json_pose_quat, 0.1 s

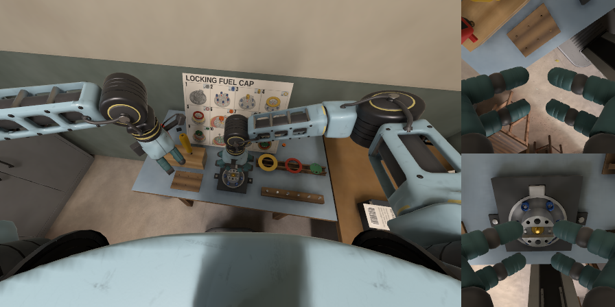R 380 -14 81, 0 0 -100, -16 -99 0, 24, tips 19 -20 109, 19 20 110, -19 20 109, -19 -20 109. L 334 180 225, 0 0 -100, -71 -71 0, 15, tips 19 16 109, 19 -16 109, -19 -15 109, -19 16 109. Base. Head 0 60. Camera 120 1 635, 50 0 -87, 0 -100 0
{"right": {"position": [0.380, -0.014, 0.081], "rotation": [0.002, -0.997, 0.080, -0.001], "gripper": 0.024, "thumb": [0.019, -0.020, 0.109], "index": [0.019, 0.020, 0.110], "middle": [-0.019, 0.020, 0.109], "ring": [-0.019, -0.020, 0.109]}, "left": {"position": [0.334, 0.180, 0.225], "rotation": [0.001, -0.923, 0.384, -0.002], "gripper": 0.015, "thumb": [0.019, 0.016, 0.109], "index": [0.019, -0.016, 0.109], "middle": [-0.019, -0.015, 0.109], "ring": [-0.019, 0.016, 0.109]}, "base": [0.000, 0.000, 0.000], "head": [-0.001, 1.046]}

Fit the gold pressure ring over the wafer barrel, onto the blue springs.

{"right": {"position": [0.380, -0.014, 0.090], "rotation": [-0.001, -0.997, 0.080, 0.002], "gripper": 0.025, "thumb": [0.019, -0.021, 0.109], "index": [0.019, 0.020, 0.109]}, "left": {"rotation": [0.002, -0.923, 0.384, -0.002], "index": [0.019, -0.015, 0.109]}}
